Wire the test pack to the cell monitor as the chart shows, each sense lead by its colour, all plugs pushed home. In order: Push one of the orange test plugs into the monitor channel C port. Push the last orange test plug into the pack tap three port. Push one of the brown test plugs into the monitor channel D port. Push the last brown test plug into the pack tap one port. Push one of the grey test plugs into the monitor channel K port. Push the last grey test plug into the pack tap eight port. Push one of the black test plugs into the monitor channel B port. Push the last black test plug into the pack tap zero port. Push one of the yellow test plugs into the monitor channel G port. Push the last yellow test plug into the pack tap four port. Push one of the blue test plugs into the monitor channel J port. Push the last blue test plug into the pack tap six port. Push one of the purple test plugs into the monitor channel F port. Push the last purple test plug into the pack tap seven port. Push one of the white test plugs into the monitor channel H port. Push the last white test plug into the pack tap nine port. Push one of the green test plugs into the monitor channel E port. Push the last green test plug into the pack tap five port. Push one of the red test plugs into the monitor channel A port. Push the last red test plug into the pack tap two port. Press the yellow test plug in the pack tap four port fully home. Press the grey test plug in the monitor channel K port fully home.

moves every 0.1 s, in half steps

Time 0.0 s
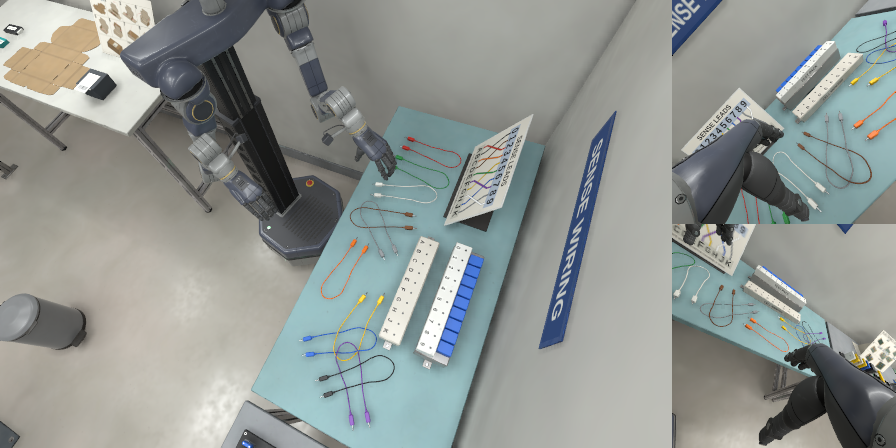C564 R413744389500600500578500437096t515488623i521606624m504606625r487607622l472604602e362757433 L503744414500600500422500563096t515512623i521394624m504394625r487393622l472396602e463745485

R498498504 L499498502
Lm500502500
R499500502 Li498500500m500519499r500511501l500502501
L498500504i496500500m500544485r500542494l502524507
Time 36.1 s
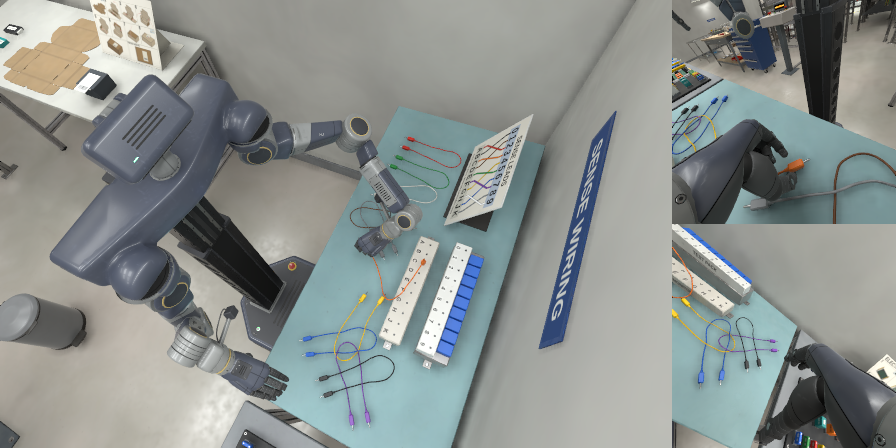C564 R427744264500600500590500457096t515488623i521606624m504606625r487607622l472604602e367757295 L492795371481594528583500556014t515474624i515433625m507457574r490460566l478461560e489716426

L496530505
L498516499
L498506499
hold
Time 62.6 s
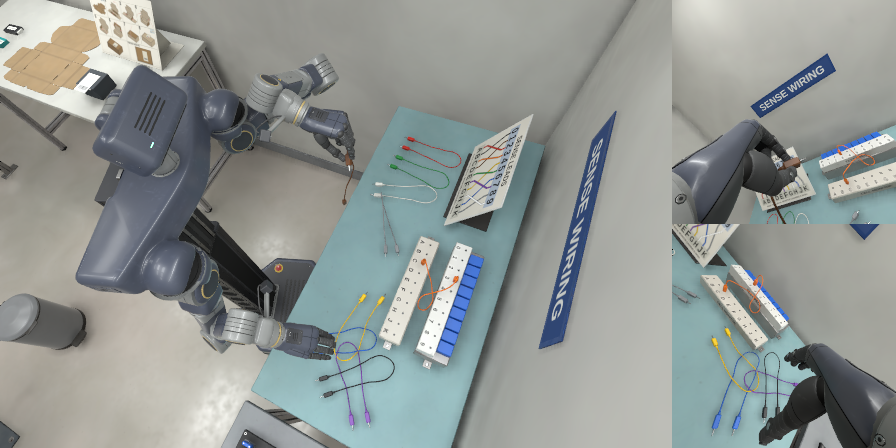C564 R456744283500600500599500489096t515488623i521606624m504606625r487607622l472604602e389757291 L488679380539589478414544525002t518466624i516443625m506455563r490457556l478458551e467687459

hold
hold
Lt499490497i502511496
hold
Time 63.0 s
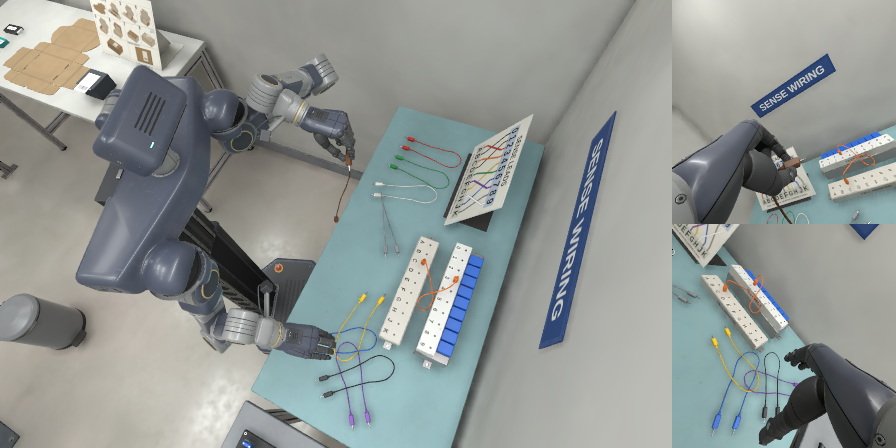C564 R456744283500600500599500489096t515488623i521606624m504606625r487607622l472604602e389757291 L488679380539589478414544525002t518466624i516443625m506455563r490457556l478458551e467687459

hold
hold
hold
hold
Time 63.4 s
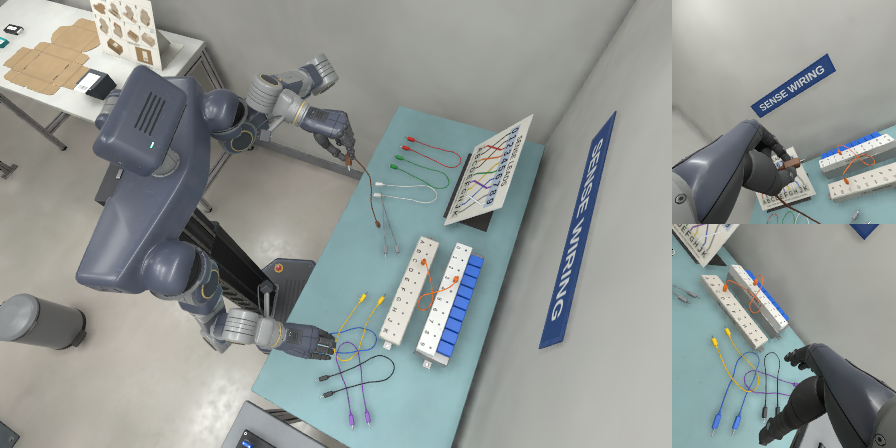C564 R456744283500600500599500489096t515488623i521606624m504606625r487607622l472604602e389757291 L488679380539589478414544525002t517466624i516443625m506455563r490457556l478458551e467687459

hold
hold
hold
hold
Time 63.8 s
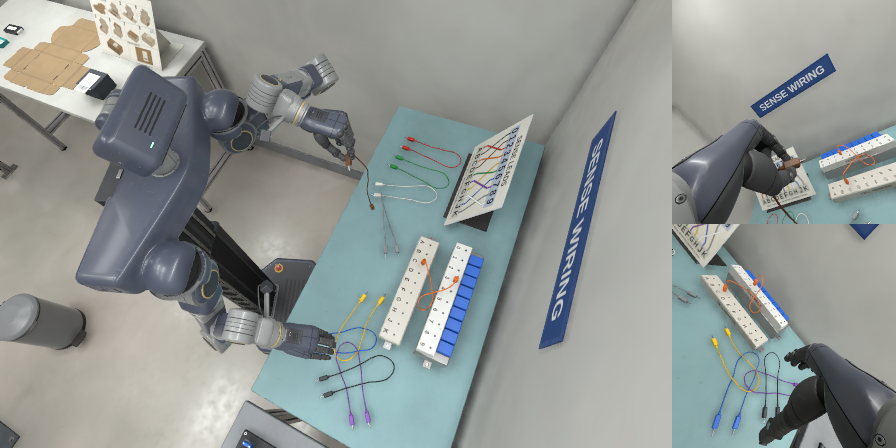C564 R456744283500600500599500489096t515488623i521606624m504606625r487607622l472604602e389757291 L488679380539589478414544525002t517466624i516443625m506455563r490457556l478458551e467687459

hold
hold
hold
hold
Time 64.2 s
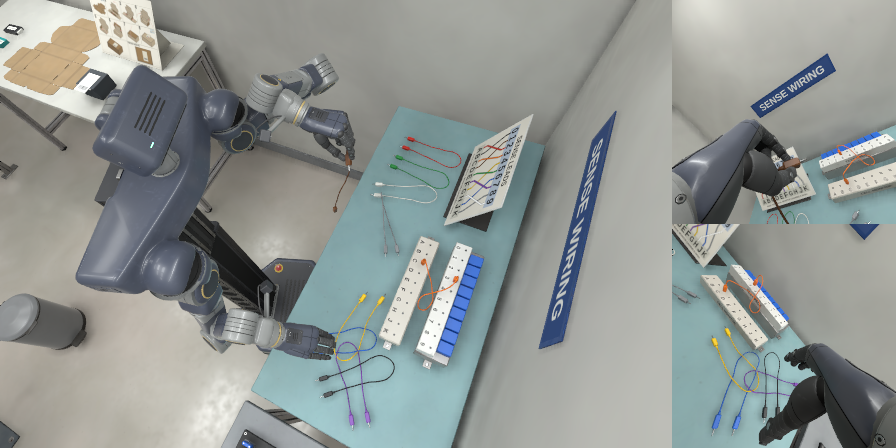C564 R456744283500600500599500489096t515488623i521606624m504606625r487607622l472604602e389757291 L488679380539589478414544525002t517466624i516443625m506455563r490457556l478458551e467687459

hold
hold
hold
hold
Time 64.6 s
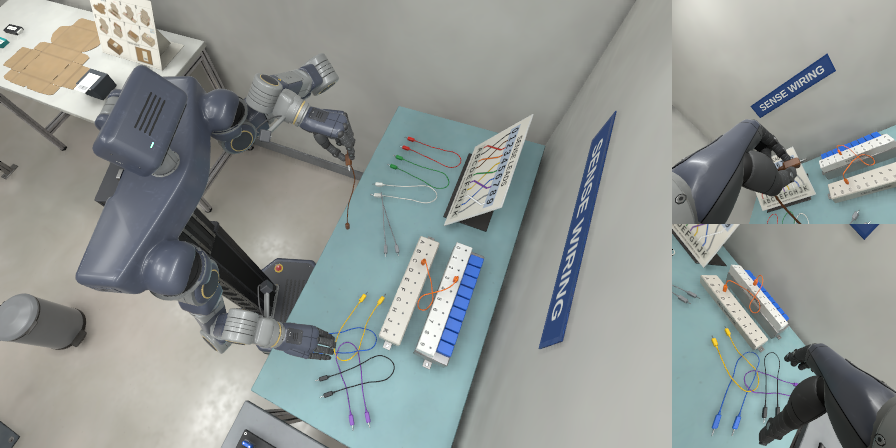C564 R456744283500600500599500489096t515488623i521606624m504606625r487607622l472604602e389757291 L488679380539589478414544525002t517466624i516443625m506455563r490457556l478458551e467687459

hold
hold
hold
hold
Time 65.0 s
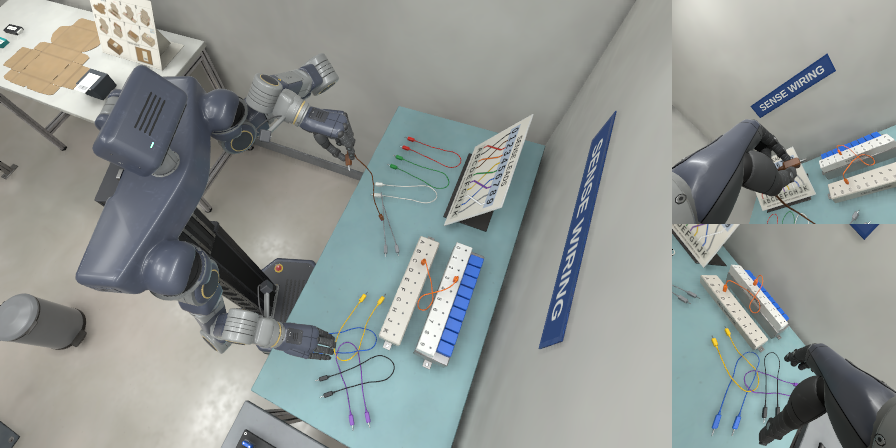C564 R456744283500600500599500489096t515488623i521606624m504606625r487607622l472604602e389757291 L488679380539589478414544525002t517466624i516443625m506455563r490457556l478458551e467687459

hold
hold
hold
hold
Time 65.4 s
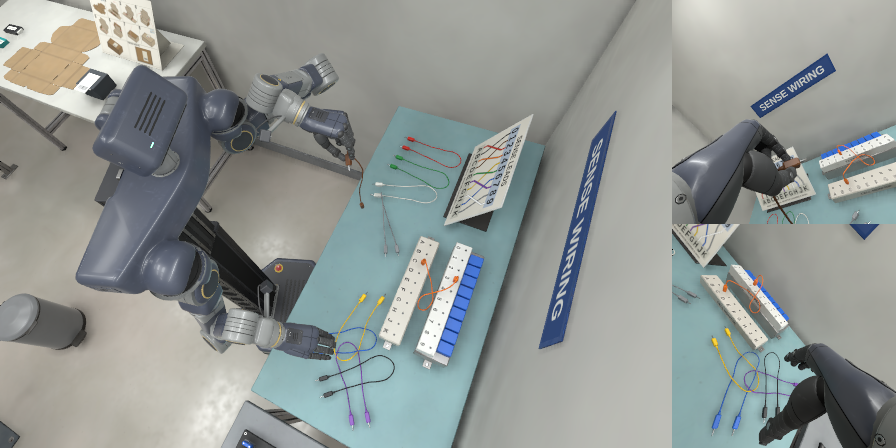C564 R456744283500600500599500489096t515488623i521606624m504606625r487607622l472604602e389757291 L488679380539589478414544525002t517466624i516443625m506455563r490457556l478458551e467687459

hold
hold
hold
hold
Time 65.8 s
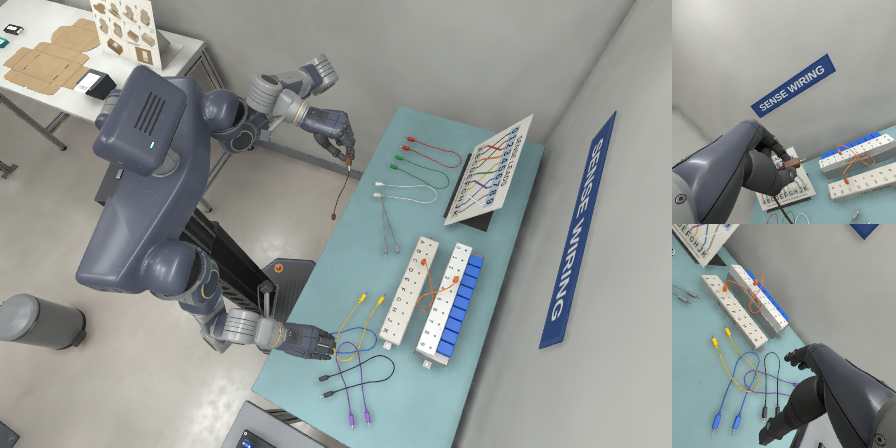C564 R456744283500600500599500489096t515488623i521606624m504606625r487607622l472604602e389757291 L488679380539589478414544525002t517466624i516443625m506455563r490457556l478458551e467687459

hold
Lt499490497
hold
hold
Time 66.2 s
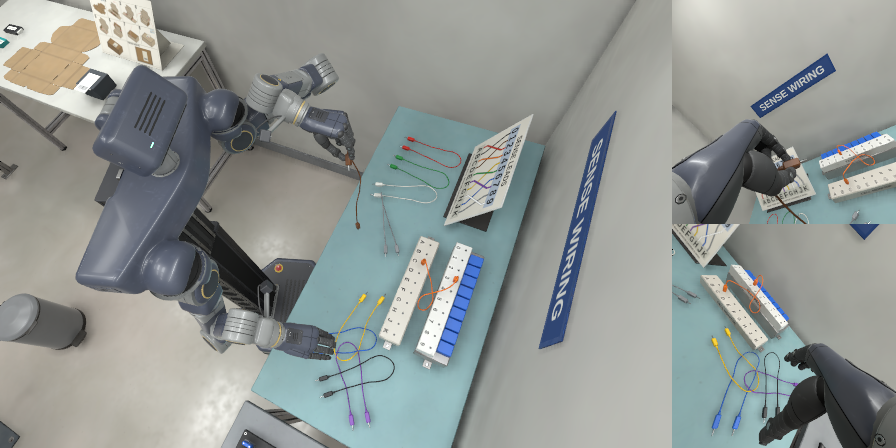C564 R456744283500600500599500489096t515488623i521606624m504606625r487607622l472604602e389757291 L488679380539589478414544525002t516466624i516443625m506455563r490457556l478458551e467687459

hold
hold
hold
hold
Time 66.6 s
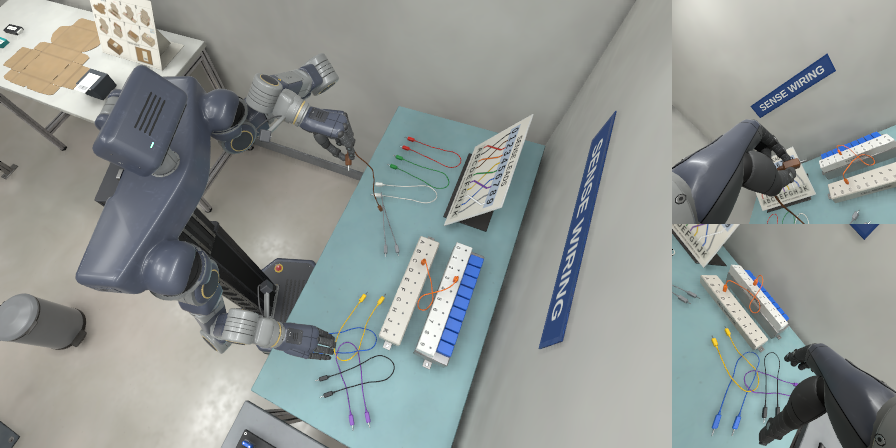C564 R456744283500600500599500489096t515488623i521606624m504606625r487607622l472604602e389757291 L488679380539589478414544525002t516466624i516443625m506455563r490457556l478458551e467687459

hold
hold
hold
hold
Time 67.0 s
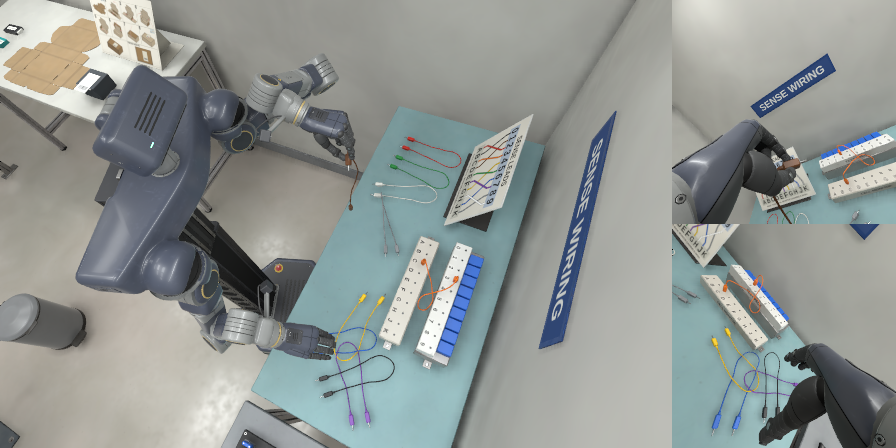C564 R456744283500600500599500489096t515488623i521606624m504606625r487607622l472604602e389757291 L488679380539589478414544525002t516466624i516443625m506455563r490457556l478458551e467687459

hold
hold
hold
hold
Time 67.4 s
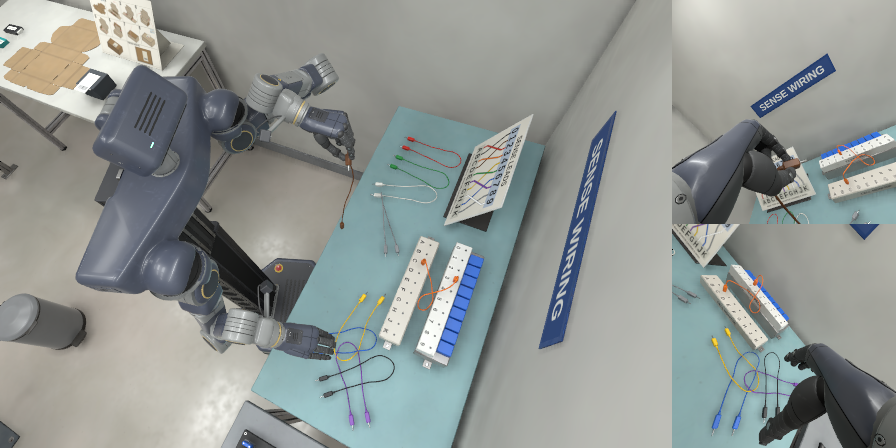C564 R456744283500600500599500489096t515488623i521606624m504606625r487607622l472604602e389757291 L488679380539589478414544525002t516466624i516443625m506455563r490457556l478458551e467687459

hold
hold
hold
hold
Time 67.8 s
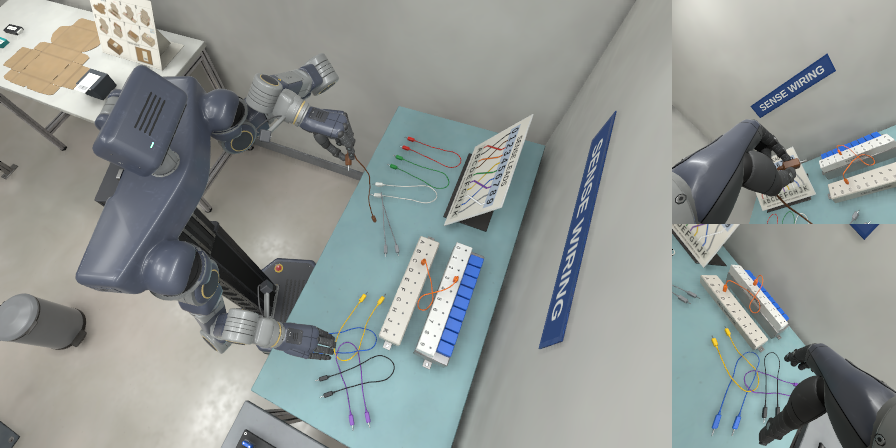C564 R456744283500600500599500489096t515488623i521606624m504606625r487607622l472604602e389757291 L488679380539589478414544525002t516466624i516443625m506455563r490457556l478458551e467687459

hold
Lt502490497
hold
hold
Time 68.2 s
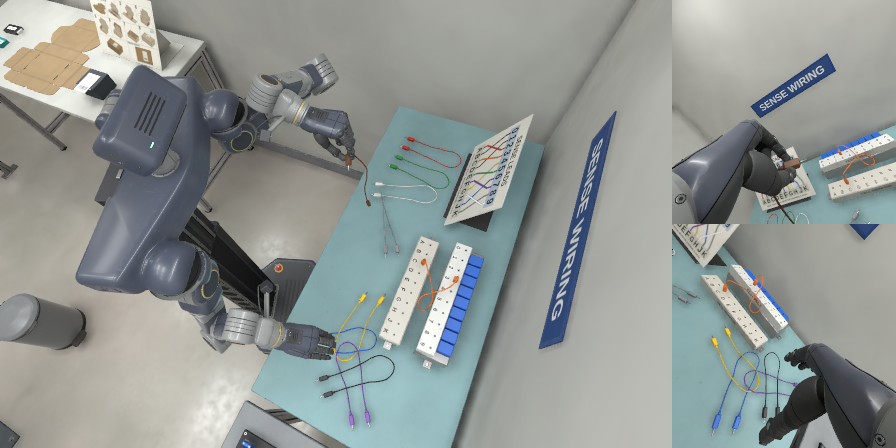C564 R456744283500600500599500489096t515488623i521606624m504606625r487607622l472604602e389757291 L488679380539589478414544525002t517466624i516443625m506455563r490457556l478458551e467687459

hold
hold
hold
hold
